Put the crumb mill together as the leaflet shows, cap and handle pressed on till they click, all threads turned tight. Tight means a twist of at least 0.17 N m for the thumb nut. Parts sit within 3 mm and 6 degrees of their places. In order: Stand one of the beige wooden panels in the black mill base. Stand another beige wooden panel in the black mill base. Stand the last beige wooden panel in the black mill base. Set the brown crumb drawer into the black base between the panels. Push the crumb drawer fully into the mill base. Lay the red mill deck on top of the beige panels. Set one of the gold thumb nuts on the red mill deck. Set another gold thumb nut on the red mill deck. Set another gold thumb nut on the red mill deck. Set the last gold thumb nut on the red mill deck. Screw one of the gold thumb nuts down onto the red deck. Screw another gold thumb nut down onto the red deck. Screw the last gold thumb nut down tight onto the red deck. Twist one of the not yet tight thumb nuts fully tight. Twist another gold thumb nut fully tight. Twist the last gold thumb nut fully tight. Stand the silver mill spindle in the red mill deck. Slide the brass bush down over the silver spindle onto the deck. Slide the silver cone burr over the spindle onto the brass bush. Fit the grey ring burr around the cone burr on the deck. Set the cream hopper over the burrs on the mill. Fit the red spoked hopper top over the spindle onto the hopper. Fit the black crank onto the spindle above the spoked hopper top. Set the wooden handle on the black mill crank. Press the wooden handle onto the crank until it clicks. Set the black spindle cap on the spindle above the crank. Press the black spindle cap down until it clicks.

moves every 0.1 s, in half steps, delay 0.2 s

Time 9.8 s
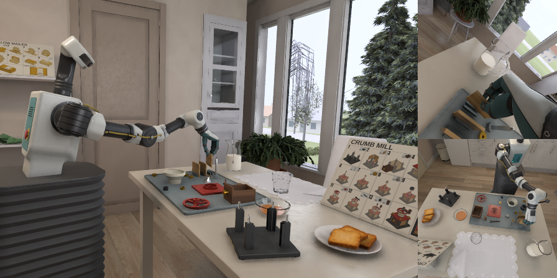C506 R497562639500600500583500556001t516538624i521556625m503552626r487549622l473550609e423532569

R509426452
R517444427500502500500
R525466405
R527482395500504500500
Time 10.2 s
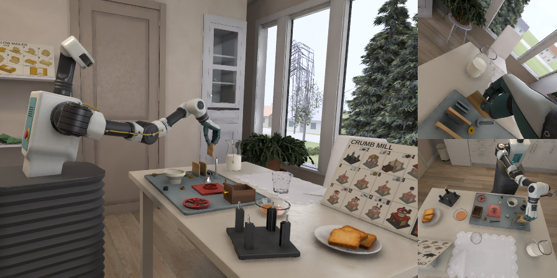C506 R499548633500600500583500556001t516538624i521556625m503552626r487549622l473550609e425529568

R527490392
R526494393497502500500t498517494r501498499
R529494393497502500500
R527494395
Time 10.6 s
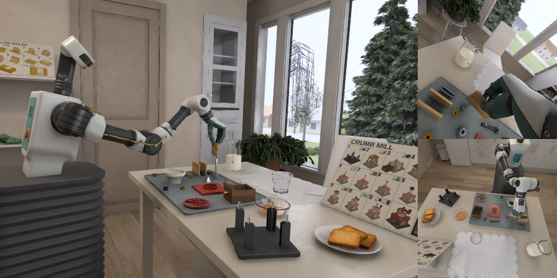C506 R505544611500600501584500554001t516538624i521556625m503552626r487549622l473550609e430540561

R527492395500504500500
R527492395
R527492392
R527492392497502500500
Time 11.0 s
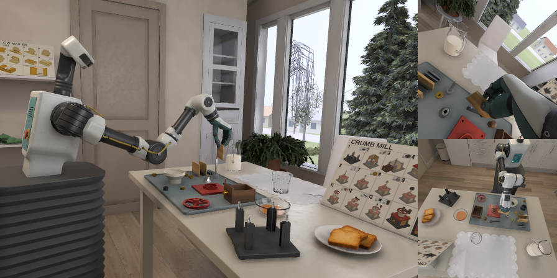C506 R511544588500600500585500552001t516538625i521556625m503552626r488549622l473550609e438548550

R529492393500504500500
R527492395500504500500
R526492393500504500500
R527492395t498517494m501492496
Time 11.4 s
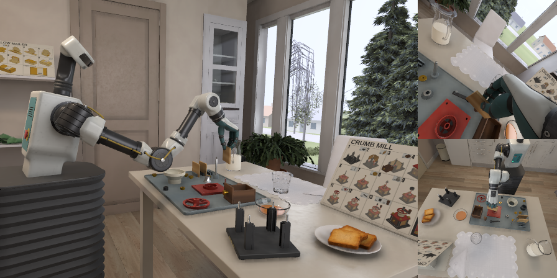C506 R518543565500600500586500550001t516538625i521556625m503552626r488549622l473550609e447552534

R529492393500502500500
R527492395500504500500
R526492393
R526494396500502500500
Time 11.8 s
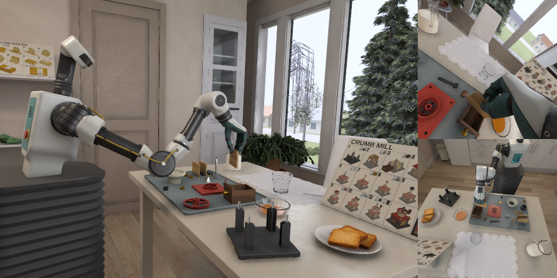C506 R523542546500600500587500549001t516538625i521556625m504552626r488549622l473550609e454552512

R527492395500504500500
R527492392
R526492393
R527492395498502499500
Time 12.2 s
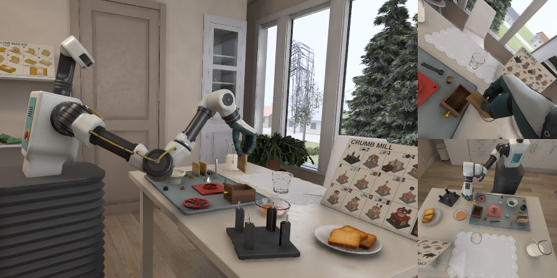C506 R530542520500600500589500547001t516538625i521556625m504552626r488549622l473550609e456548488

R527492395498504499500
R527492395500504500500
R527492392501504498500
R526492393
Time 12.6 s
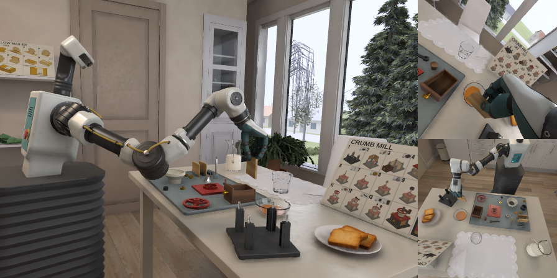C506 R537541498500600499589501545001t516538625i521556625m504552626r488549622l473550609e454540469

R526492393498504499500
R527492395
R526494401500504500500t497517494i499490496m501492495r500499499
R522498413
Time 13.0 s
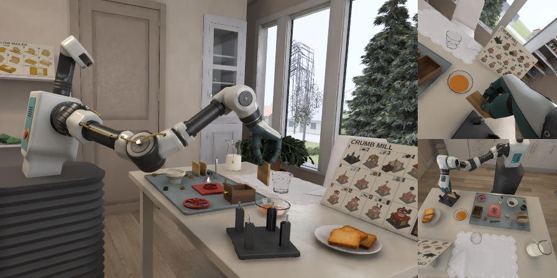C506 R543540475500600500590500543001t516538625i521556625m504552626r488549622l473550609e452532461

R517500424498502499500
R513518436
R511542446
R505556465
